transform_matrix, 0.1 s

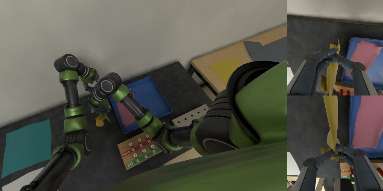R 444 47 157, 0 10 -99, 0 -99 -10, 0, tips 0 -4 141, 12 6 144, -12 7 144. L 610 48 157, 0 10 -99, 0 -99 -10, 0, tips 0 -1 139, 12 -5 144, -12 -3 143. Base. Camera 95 -29 821, 45 -22 -86, -43 -90 0
right matrix: 1.000 -0.001 0.002 0.444 -0.001 -0.995 0.104 0.047 0.002 -0.104 -0.995 0.157; gripper: 0.000; thumb: 0.000 -0.004 0.141; index: 0.012 0.006 0.144; middle: -0.012 0.007 0.144
left matrix: 1.000 0.004 -0.004 0.610 0.004 -0.995 0.104 0.048 -0.003 -0.104 -0.995 0.157; gripper: 0.000; thumb: 0.000 -0.001 0.139; index: 0.012 -0.005 0.144; middle: -0.012 -0.003 0.143
base: 0.000 0.000 0.000

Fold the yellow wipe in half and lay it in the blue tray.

right matrix: 1.000 -0.001 0.002 0.442 -0.001 -0.995 0.105 0.046 0.002 -0.105 -0.995 0.156; thumb: 0.000 0.014 0.130; index: 0.012 -0.009 0.136; middle: -0.012 -0.011 0.135
left matrix: 1.000 0.004 -0.004 0.609 0.004 -0.995 0.104 0.047 -0.003 -0.105 -0.995 0.155; thumb: 0.000 -0.015 0.130; index: 0.012 0.010 0.136; middle: -0.012 0.010 0.136
